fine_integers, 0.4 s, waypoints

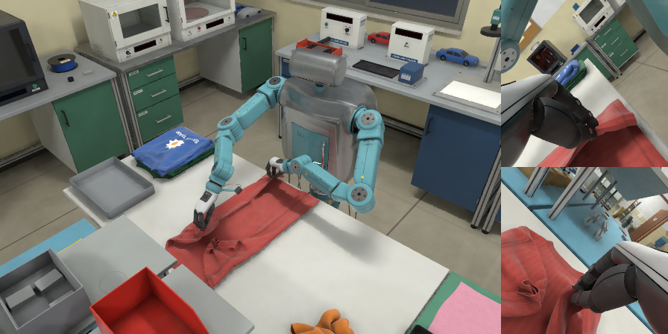R 731 -40 98, 21 2 -98, 97 9 21, 0, tips 15 40 125, 20 51 126, 5 49 126. L 293 -80 60, 0 -34 -94, 0 94 -34, 0, tips 13 -39 124, 22 -48 125, 4 -50 125. Base. Camera 1373 894 1204, -56 -57 -60, -70 72 -4
73109,-3963,9785,20148,22058,2343,0,1460,3995,12478,2005,5129,12563,486,4932,12576,29298,-7955,6026,-26,30922,-5430,0,1251,-3877,12424,2176,-4843,12508,390,-5022,12548,0,0,0

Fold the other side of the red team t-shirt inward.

73135,-895,6338,19556,22205,2774,0,1925,7197,10915,1941,3098,11586,515,3843,11932,29304,-5859,4060,-36,30796,-6428,14,1885,-6860,11030,1862,-2915,11555,488,-4003,12021,5,0,0
